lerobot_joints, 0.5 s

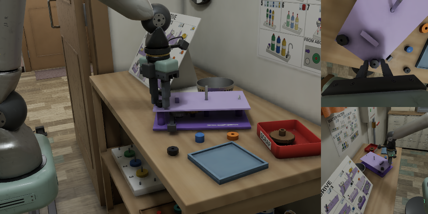R joints 17 8 8 116 -2 56 152, 444 -68 881, 0 0 -100, 34 -94 0, 36. Torso joints 355. Base. Camera 128 -935 1214, 32 88 -35, 93 -36 -5
{"j1.pos": 16.8, "j2.pos": 8.1, "j3.pos": 7.9, "j4.pos": 116.1, "j5.pos": -1.6, "j6.pos": 55.8, "j7.pos": 152.4, "grip.pos": 33, "t1.pos": 354.5, "forward.pos": 0.0, "left.pos": 0.0, "turn_left.pos": 0.0}

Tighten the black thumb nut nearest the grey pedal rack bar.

{"j1.pos": 21.0, "j2.pos": 8.1, "j3.pos": 12.4, "j4.pos": 116.3, "j5.pos": -2.2, "j6.pos": 55.6, "j7.pos": 89.7, "grip.pos": 33, "t1.pos": 354.5, "forward.pos": 0.0, "left.pos": 0.2, "turn_left.pos": 0.0}
